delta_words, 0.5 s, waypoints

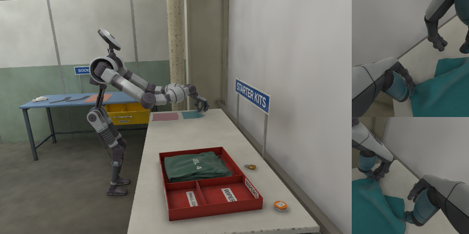R 228 670 2382, 1 100 0, 95 -1 32, 38, tips 22 29 153, 30 86 155, 6 89 154. L 220 710 2559, 1 100 -1, -100 1 7, 0, tips 23 -53 151, 30 -70 154, 6 -65 151. Base. Camera 1539, -1 29 96, 100 4 0

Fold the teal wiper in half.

R left 5 down 14 away 27 tipaway 1 ccw 19 open 2t500499500i500502500m500499500 L right 0t502481492i499517493m500503498
